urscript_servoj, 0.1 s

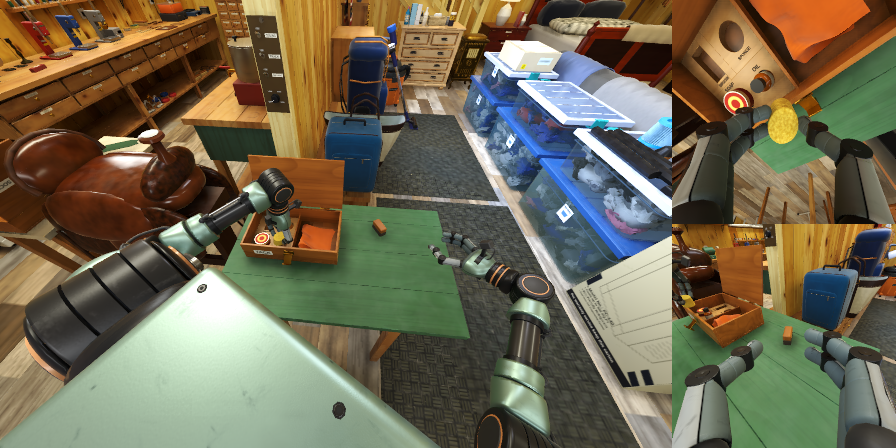R joints 24 -4 69 70 -71 10, 619 9 197, 33 91 -26, 94 -34 -1, 46, tips 0 -32 145, 12 30 146, -12 31 147. L joints -5 53 113 45 -103 94, 381 459 151, -3 16 -99, -22 -96 -15, 27, tips 0 22 145, 12 -21 146, -12 -23 147. Torso joints 749. Base. Camera 112 50 757, 53 36 -77, 57 -82 0
servoj([0.4162, -0.0644, 1.2121, 1.2150, -1.2332, 0.1661]) # right
rq_move(162) # right
set_thumb([0.000, -0.032, 0.145]) # right
set_index([0.012, 0.030, 0.146]) # right
set_middle([-0.012, 0.031, 0.147]) # right
servoj([-0.0895, 0.9216, 1.9713, 0.7811, -1.8005, 1.6372]) # left
rq_move(200) # left
set_thumb([0.000, 0.022, 0.145]) # left
set_index([0.012, -0.021, 0.146]) # left
set_middle([-0.012, -0.023, 0.147]) # left
set_torso([0.749])
set_base([0.000, 0.000, 0.0000])

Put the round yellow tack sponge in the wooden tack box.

rq_move(161) # right
set_thumb([0.000, -0.033, 0.145]) # right
set_index([0.012, 0.031, 0.147]) # right
servoj([-0.0286, 0.9095, 1.8574, 0.7865, -1.7694, 1.9211]) # left
rq_move(231) # left
set_thumb([0.000, 0.016, 0.143]) # left
set_index([0.012, -0.016, 0.145]) # left
set_middle([-0.012, -0.015, 0.145]) # left
set_base([0.000, 0.000, 0.0002])
